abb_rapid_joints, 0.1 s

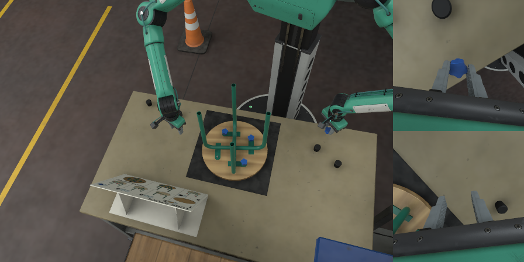R joints 40 41 -80 79 -124 61 52, 514 -284 116, -1 1 -100, -14 -99 -1, 43. L joints 15 56 -99 105 11 -48 58, 141 307 56, -1 -1 -100, -49 -87 1, 28. Torso joints 920. Base. Camera 1001 336 1431, -35 -35 -87, -55 83 -12
T_ROB_R: MoveAbsJ [39.7,40.6,-80.1,78.9,-124.4,60.7,51.8], vmax, fine, tool0;
T_ROB_R: g_MoveTo 42.5;
T_ROB_L: MoveAbsJ [15.1,56.2,-99.0,105.0,10.6,-47.9,58.4], vmax, fine, tool0;
T_ROB_L: g_MoveTo 28.5;
Set_torso [920.2];
Set_base [0.0,0.0,0.0];

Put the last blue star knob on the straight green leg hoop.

T_ROB_R: MoveAbsJ [39.7,40.6,-80.1,78.8,-124.4,60.7,51.7], vmax, fine, tool0;
T_ROB_L: MoveAbsJ [18.8,58.3,-102.5,106.5,11.5,-46.8,47.2], vmax, fine, tool0;
T_ROB_L: g_MoveTo 18.5;
Set_base [0.1,0.1,0.0];
